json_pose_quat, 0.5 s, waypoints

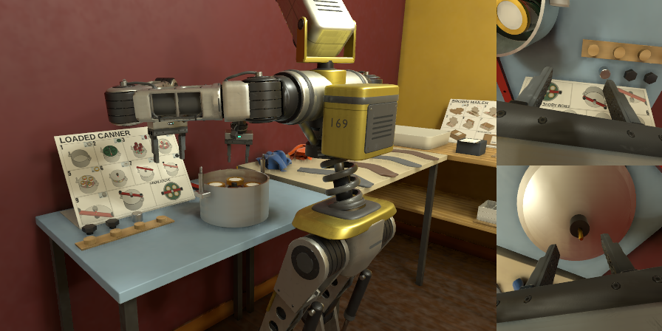R 599 -206 110, 14 -7 -99, 67 74 4, 60. L 457 206 207, 0 -1 -100, 13 99 -1, 74. Base. Camera -543 821 469, 70 -67 -24, -69 -73 0
{"right": {"position": [0.599, -0.206, 0.110], "rotation": [0.079, 0.360, 0.929, -0.010], "gripper": 0.060}, "left": {"position": [0.457, 0.206, 0.207], "rotation": [0.002, 0.068, 0.998, -0.004], "gripper": 0.074}, "base": [0.000, 0.000, 0.000]}

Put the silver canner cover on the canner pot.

{"right": {"position": [0.605, -0.208, 0.104], "rotation": [0.103, 0.238, 0.965, -0.027]}, "left": {"position": [0.511, 0.378, 0.255], "rotation": [0.002, -0.075, 0.997, -0.001]}}
